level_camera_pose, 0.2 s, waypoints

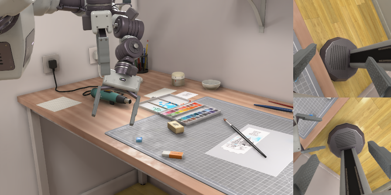R -118 216 925, 0 100 0, 18 0 -98, 104. L -112 396 1017, -21 74 -64, -95 -30 -3, 104. Camera 511, -1 32 95, 100 3 0
R471554481500600500518500402104 L472599504479574436405470497104

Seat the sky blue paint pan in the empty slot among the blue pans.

L476601509481587455402478499104
